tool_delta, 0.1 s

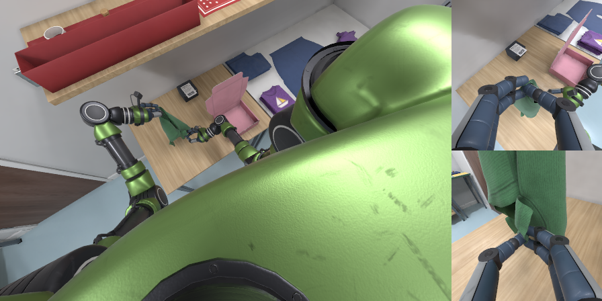R -232 844 375, -90 41 17, 18 0 98, 0, tips 0 -7 146, 12 3 148, -12 1 147. L -311 589 390, 19 70 68, 94 7 -32, 0, tips 0 1 140, 12 -6 144, -12 -6 144. Base. Camera 1800, 0 95 31, 100 0 0

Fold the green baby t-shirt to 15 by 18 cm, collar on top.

R505507485498499495500t500526485i500477487m500480489 L496499497503501503500t500488493i500512494m500513494 B500500500
